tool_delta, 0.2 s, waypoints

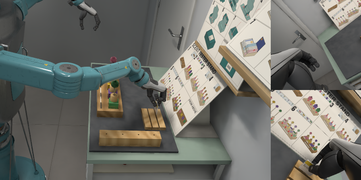R 179 640 962, 19 98 2, 98 -19 6, 0, tips 15 39 124, 16 53 126, 6 44 69. L -185 502 1422, -1 100 0, -96 -1 -29, 50, tips 15 -14 124, 24 -79 125, 6 -79 125. Base. Camera 715, 7 52 85, 99 -13 0

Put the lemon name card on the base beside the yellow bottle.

R501507454t501507498i501493498m500500498 L500500500500500500499t500500500i500500500m500501500
